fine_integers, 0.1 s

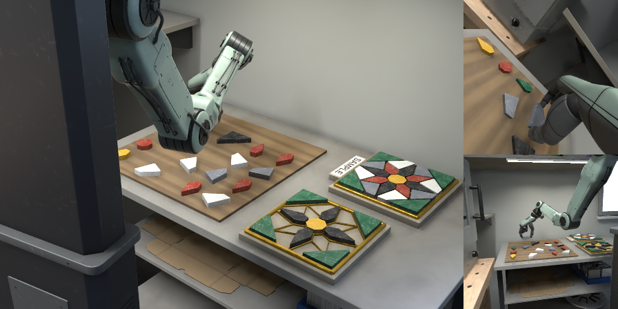R 688 191 92, 18 -3 -98, 19 98 1, 32, tips 19 20 149, 19 89 150, 8 54 76, -14 52 68. Base. Camera -711 -634 821, 78 41 -47, 47 -88 1
68799,19133,9180,2839,29485,-158,3207,1920,2030,14890,1940,8923,14965,815,5373,7610,-1352,5159,6772,0,0,0

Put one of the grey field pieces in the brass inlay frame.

66687,14338,9066,4763,29308,-424,1653,2040,3085,14683,2066,7903,14800,816,5376,7601,-1347,5078,6823,5,1,0
